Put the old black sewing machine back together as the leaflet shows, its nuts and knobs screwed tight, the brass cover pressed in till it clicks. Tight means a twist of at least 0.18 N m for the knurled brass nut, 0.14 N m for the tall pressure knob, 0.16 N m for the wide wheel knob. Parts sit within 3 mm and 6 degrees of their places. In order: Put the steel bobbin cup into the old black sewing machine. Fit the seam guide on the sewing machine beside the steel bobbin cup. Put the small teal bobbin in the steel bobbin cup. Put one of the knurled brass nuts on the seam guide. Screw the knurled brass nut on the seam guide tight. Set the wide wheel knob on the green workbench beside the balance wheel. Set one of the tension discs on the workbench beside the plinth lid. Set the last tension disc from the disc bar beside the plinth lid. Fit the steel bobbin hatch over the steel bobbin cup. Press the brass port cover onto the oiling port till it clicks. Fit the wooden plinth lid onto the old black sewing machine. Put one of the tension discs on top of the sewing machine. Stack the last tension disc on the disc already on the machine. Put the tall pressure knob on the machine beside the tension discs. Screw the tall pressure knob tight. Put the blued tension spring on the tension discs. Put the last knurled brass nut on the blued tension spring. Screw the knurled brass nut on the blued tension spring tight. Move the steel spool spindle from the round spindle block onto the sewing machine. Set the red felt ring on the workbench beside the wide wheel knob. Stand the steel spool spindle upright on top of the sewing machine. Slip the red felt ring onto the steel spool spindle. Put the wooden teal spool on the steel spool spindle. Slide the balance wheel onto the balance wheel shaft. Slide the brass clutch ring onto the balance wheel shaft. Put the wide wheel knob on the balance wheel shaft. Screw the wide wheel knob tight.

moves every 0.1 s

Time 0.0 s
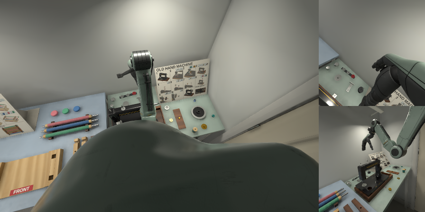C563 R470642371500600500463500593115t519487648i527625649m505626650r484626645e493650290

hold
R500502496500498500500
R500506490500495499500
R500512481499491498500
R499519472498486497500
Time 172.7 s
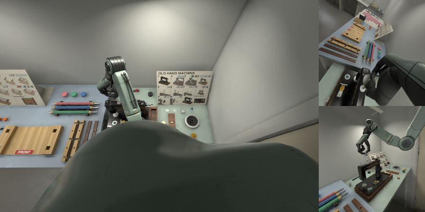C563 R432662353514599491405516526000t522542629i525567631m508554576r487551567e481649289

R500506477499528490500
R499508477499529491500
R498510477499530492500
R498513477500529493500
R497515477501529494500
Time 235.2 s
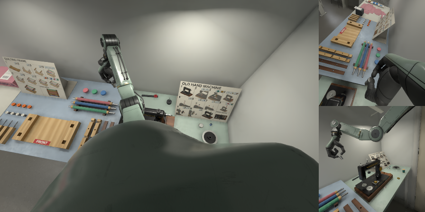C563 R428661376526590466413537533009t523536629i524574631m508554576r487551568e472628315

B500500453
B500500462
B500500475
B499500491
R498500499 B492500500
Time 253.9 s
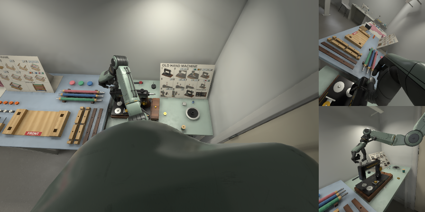C563 R420677378501600501400501507013t523534629i523580630m508552589r487548580e479641302

R500499500499460500500
R500499500499463500500
R500499499499465500500
R500499499499468500500
R499499499500473500500
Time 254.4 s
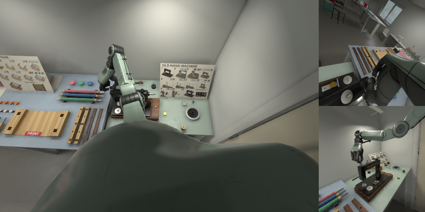C563 R420677378500600500419500441013t523534629i523580630m508552589r487548580e472623320

R500499500500478500500
R501499500500479499500
R500499500500479499500
R499499499500483500500
R500499500500491500500
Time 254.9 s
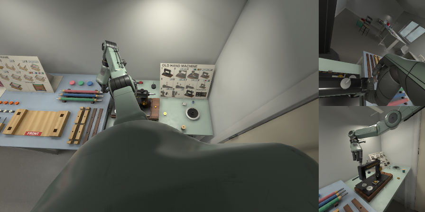C563 R420677378500600501449500414013t523534629i523580630m508552589r487548580e464607328

hold
hold
hold
Rt499502500i500498500
R500501500500501500500t500505500i501495500
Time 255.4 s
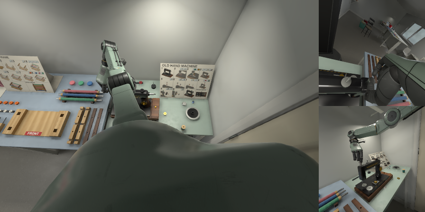C563 R420677378500600501451500413012t522534629i523579630m508552589r487548580e464605329

R500500500500502500500t500504500
R500500500499504500500t500498500i500495500
R500500499499506500500i500495501
R500500499500509500500
R500500500501516500500t500502499i500499499
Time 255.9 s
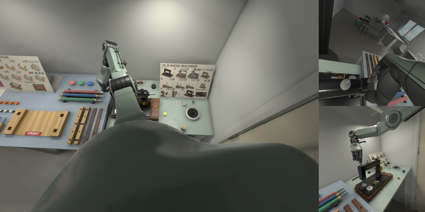C563 R420677378500600500442500418009t522534629i524573632m508552589r487548580e466610327

R500501501500522500500t501505498i501497497m500500497r500500497
R501501501500524500500t501508497i501495496m500500496r500500496
R500501500500526500500t501506498m500500496
R500501500500530500500t501507498i502492497m500500496r500500497
R500501500500534500500m500500496r500500497
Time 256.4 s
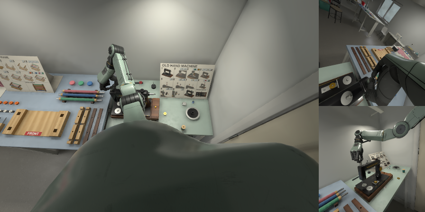C563 R420677378501600500411501454008t522536629i524574631m508552584r487548575e473627316

R500501500500536501500i501492496m500500496r500500497
R500501500500538501500m500500496r500501497
R500501500500540500500m500500496r500501497
R500501500501540500500
R500501500501538500500m500501497r500501497
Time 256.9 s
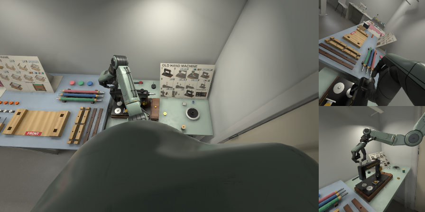C563 R420677378500600500403501525008t522536629i524574631m508552578r487549570e479643299

R501501500501537500500
R501501500501537500500
R501501500500536500500i501492496m500501499r500502499
R500501500500536500500
R500501500501536500500
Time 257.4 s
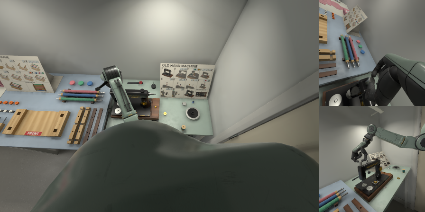C563 R420677379500600499442501582009t522536629i524574631m508554575r487552568e478650286

R500501500501535500500
R500501500500535499500
R500501500500536499500
R500501499501536499500
R500501499501536499500
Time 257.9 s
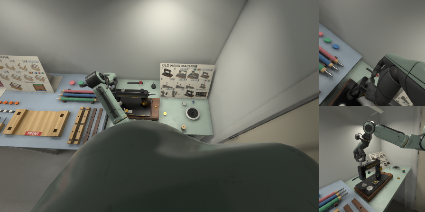C563 R420677379499600500507500600009t522536629i524574631m508554575r487552567e471649283

R500501500500538499500
R500501499499540499500
R500501499500540499500
R500501499500540499500
R500501499499540499500
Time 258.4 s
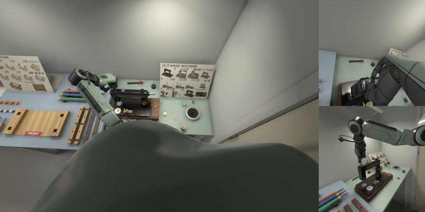C563 R421677378499600501567500574009t522536629i524574631m508554575r487552567e458640292

R500501499499535499500
R500501500500519499500
hold
hold
Ri501493497
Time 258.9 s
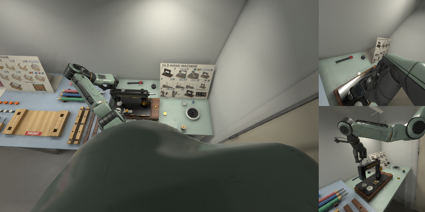C563 R421677378500600501591500542009t522536629i524574631m508554575r487552567e451632298

R500501500499498500500t500503499i500497499
R500501500500494500500t499500500i500501500
R500501500500489500500t500499500
R500501500500478500500i500501500
R500500501500467500500t500498500i500501500
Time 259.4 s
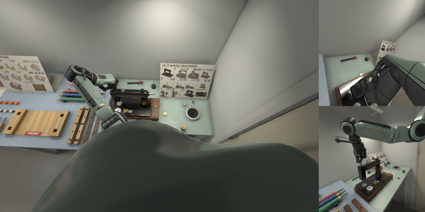C563 R421677378500600500581500559010t522535629i524575631m508554575r487552567e455637294

R500500500500461500500t500497500i500502500
R500500500500460500500i499504500m500500501r500500501
R500500500501461500500t500499500i499504500m500499506r500498505
R500500500501462501500m500499507r500499506
R500500500500462501500t500501500m500500507r500499506
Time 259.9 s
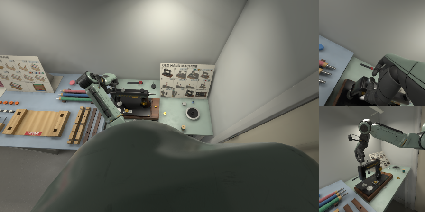C563 R421677378500600500520500598014t522533629i523579631m508553581r487551572e469648284

R500500501500463500500m500500507r500499506
R499499501500464501500m500499506r500498505
R499500500500464501500m500499505r500498504
R499500500500464501500
R500500500500465501500
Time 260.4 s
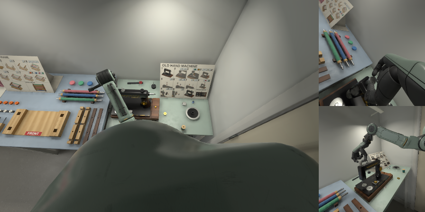C563 R420677378501600500458500591013t522533629i523580631m508552589r487548579e477651284

R500499501500465501500
R500499500499464501500
R499500500499463501500
R499500500499463501500
R500499500499462500500
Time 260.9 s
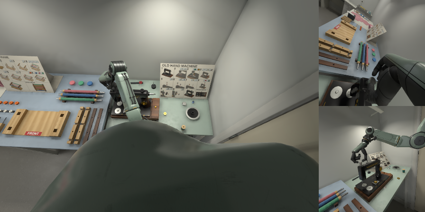C563 R420677378500600501410500544013t522533629i523580631m508552590r487548580e480646295

R500499500499461500500
R500499500499460500500
R500499500499460500500
R500499500499462500500
R500499499499465500500
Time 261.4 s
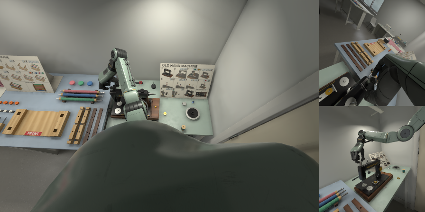C563 R420677378500600501405501470013t522533629i523580631m508552590r487548580e475631313

R499499499499468500500
R500499499499473500500
R500499500500478500500
R500499500500480500500
R500499500500480499500
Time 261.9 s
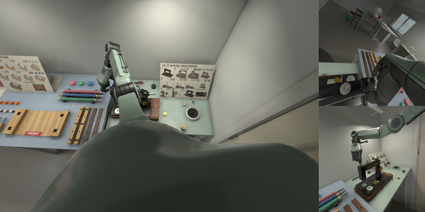C563 R420677378500600500436500423013t522533629i523580631m508552590r487548580e468613325

R500500500500482499500
R500500500500488500500
R500499500
hold
hold
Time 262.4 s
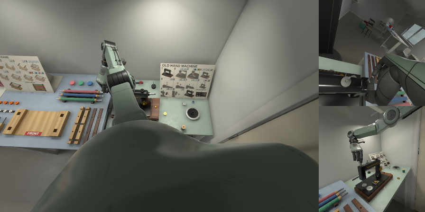C563 R420677378500600500451500413013t522533629i523580631m508552590r487548580e464603330

R501500499500501500500t500501500i500498499
R500500500500502500500t500505500i501494500
R500500500501503500500
R500499500500504500500t500499500i500495500
R500500499500505500500i500495500
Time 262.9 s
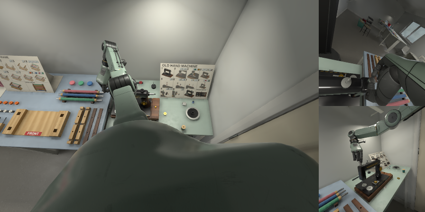C563 R420677378500600500448500415008t522536629i524574631m508552590r487548580e465607328

R500500500500509500500t501500499i501498499
R500501500500516500500t501503499i501496498m500500498r500500498
R500500501500523500500t501506498i501495497m500499496r500500496
R501501500500525500500t501507497i501493496
R501501500500526500500t501508497i501491496m500500496r500500496
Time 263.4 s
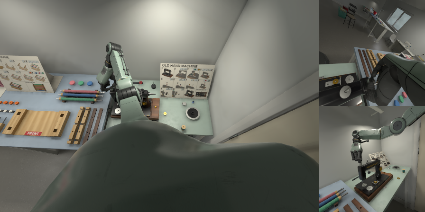C563 R420677378501600500423501436008t522536629i524573631m508551586r487548576e470621321

R500501500500530500500m500500496r500500497
R500501500500534501500m500500496r500500497
R501501500500537501500m500500496r500501497
R501501500500539500500
R501502500500540500500i502491496m500500496r500501497
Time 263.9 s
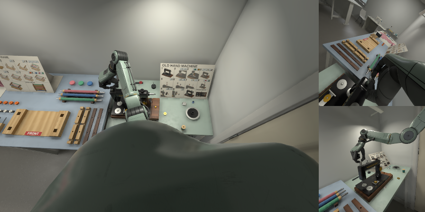C563 R420677378501600500400501497008t522536629i524573631m508552580r487549571e478638305

R501502500501540500500
R501501500501538500500m500501498r500501498
R501502500500537500500
R501502500500537500500m500502499r500502499
R501502499501536500500
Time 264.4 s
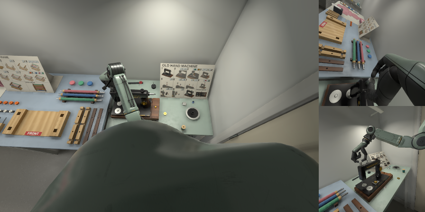C563 R420677379500600500424500564008t522536629i524573631m508553577r487551568e480649289

R501502499501535499500
R501502499500535499500
R501502499500536500500
R501502499500536499500
R501502499500536499500
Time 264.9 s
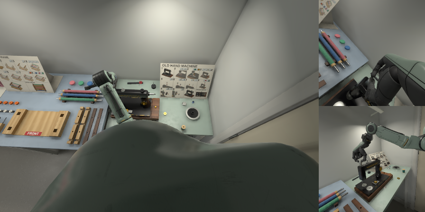C563 R420677379499600500481500598008t522536629i524573631m508554576r487552568e475650283

R501502499500536499500
R501502499500536499500
R501502499500537499500
R500502499500539499500
R500502499499541499500
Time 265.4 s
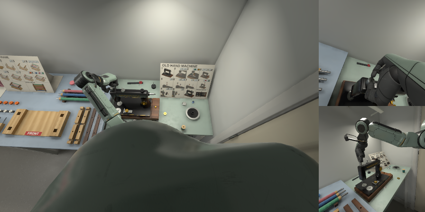C563 R421677379499600501550500587008t522536629i524573631m508554576r487552568e463645287

R500502499499540499500
R500502499500539499500
R500501499500533499500
R500501499499518499500
hold
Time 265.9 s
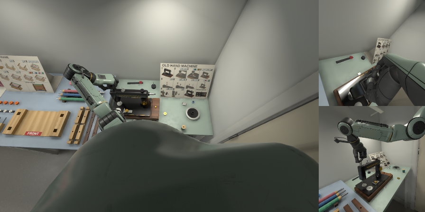C563 R421677378500600501591499541008t522536629i524573631m508554576r487552568e452632298

hold
R500500500500500500500
hold
hold
hold
Rt501507497i501492496r500500499
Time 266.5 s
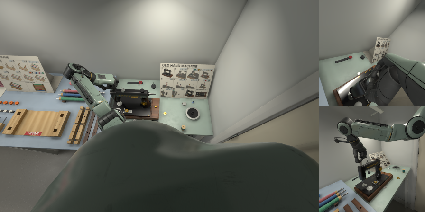C563 R421677378500600501591499541008t522536629i524573632m508554576r487552568e451632298

R500501499500498500500t500503498i500496498
R500501499500497500500t500499500i501500500r500500501
R500501499500495500500i500501500r500500501
R500501500500490500500
R500501500500478500500t500498500i500502500
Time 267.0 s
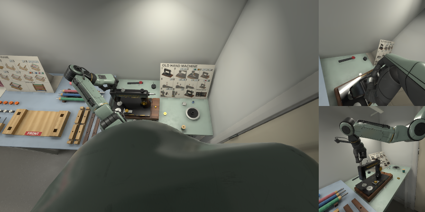C563 R421677378500600500585499553010t523535629i524574632m508554576r487552568e453634296

R500500500500466500500t500498500i500502500
R500500500500461500500t500496500i500504500
R500500500500461500500t500498500
R500500500500461500500t500501500i499504499m500499506r500498505
R499500501500461501500i499502499m500498509r500497508
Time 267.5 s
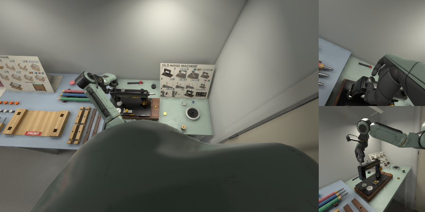C563 R421677378501600500527500596015t522532629i524580631m508553580r487550571e466647285

R499500501500462501500m500498509r500497508
R500500500500464501500m500500507r500499506
R500500500500464501500i500499500
R500500500500464501500
R499500501500465501500r500500501
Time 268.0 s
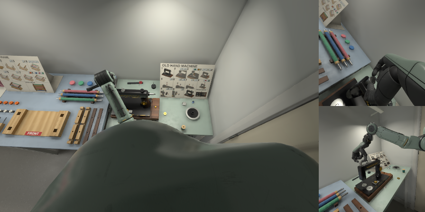C563 R420677378501600500458500591013t523533629i523579631m508552589r487548579e476651283

R499500501500465501500m499500501
R500500500499465501500
R500499500499464501500
R499499500499463501500
R499500500499463500500
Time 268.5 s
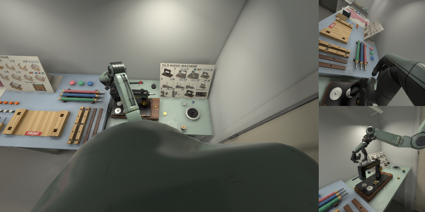C563 R420677378501600501410500544013t523534629i524579631m507552589r487548579e480647292

R500500500499463500500
R500500500499461500500
R500499500499459500500
R500499500498460500500
R500499500498463500500
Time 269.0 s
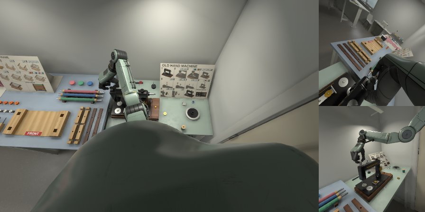C563 R420677378501600501403501477013t523534629i524579631m507552589r487548579e476635310

R500499499499465500500
R500498499499468500500
R500498499499473500500
R500499500500477500500
R500500500500479500500
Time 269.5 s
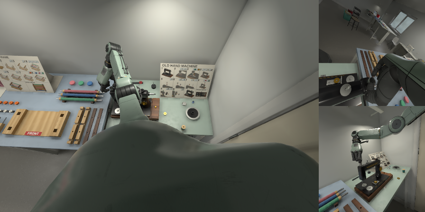C563 R420677378500600500433500425013t523534629i524579631m507552589r487548579e469617323

R500500500500480499500
R500499500500482499500
R500499500500489500500
hold
hold
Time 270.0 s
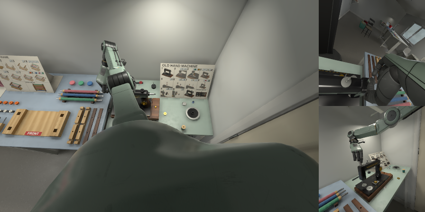C563 R420677378500600500451500413013t523534629i524579631m507552589r487548579e464604329

hold
R500499500500501500500t500504500i500496500
R500499500500502500500t500505500i500495500
R500500500500502500500i500495500
R500500500500503500500t500498499i501495500
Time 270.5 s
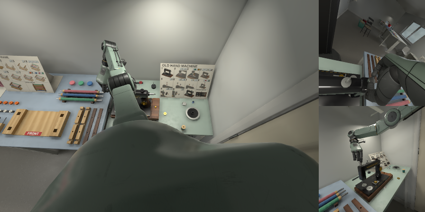C563 R420677378500600500449500414008t523536629i524574631m507552589r487548579e464606329

R499500500500506500500i501495500
R499500500500509500500t500500499i500499499
R500500501501516500500t500504499i500497498m501500498r500500498
R501500501500523500500t501507498i501495497m501500496r500500496
R501501500500525501500i501494497
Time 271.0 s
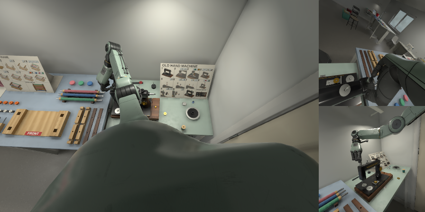C563 R420677378501600500429501429008t522536629i524573631m508552587r487548577e469617323

R501501499500526501500t501508497i501492496m500500496r500500496
R501501499500530500500m500500496r500500497
R500501500500534500500m500500496r500500497
R500501500500537500500m500500496r500501497
R501501500500539501500
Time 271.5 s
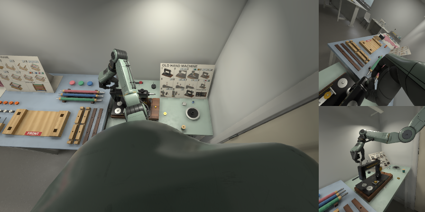C563 R420677378501600500401501489008t522536629i524573631m508552580r487549571e477635309

R501501500500540501500m500500496r500501497
R500502499500540500500
R500501499501538500500m500501497r500501498
R500501499501537500500
R500502500500537500500m500501499r500502499
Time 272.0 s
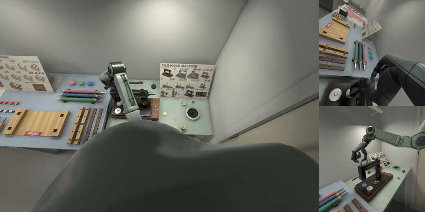C563 R420677379500600500419500559008t521536629i524573631m508553576r487551568e480647292

R500502500500536500500
R500501499501535500500
R500501499501535499500
R500501499500535499500
R500501499500535500500
